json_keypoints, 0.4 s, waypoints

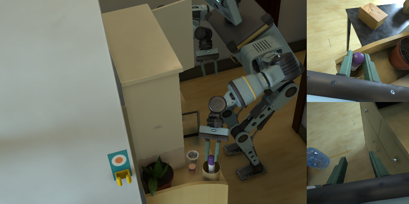R 308 150 91, 11 75 -65, 99 -15 0, 50. L 516 696 143, 38 66 -65, 86 -51 -1, 24. Camera 874 1626 1364, -13 -73 -67, -96 26 -10
{"right": {"points": [294.3, 59.8, 169.6, 273.3, 155.0, 91.3, 342.8, 144.4, 91.3]}, "left": {"points": [470.6, 617.0, 220.8, 535.0, 685.3, 142.9, 497.2, 707.5, 143.5]}}

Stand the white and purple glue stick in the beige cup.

{"right": {"points": [294.4, 59.7, 169.5, 273.3, 154.9, 91.3, 342.8, 144.4, 91.3]}, "left": {"points": [470.4, 616.1, 172.6, 533.6, 685.0, 94.6, 498.5, 705.8, 95.2]}}
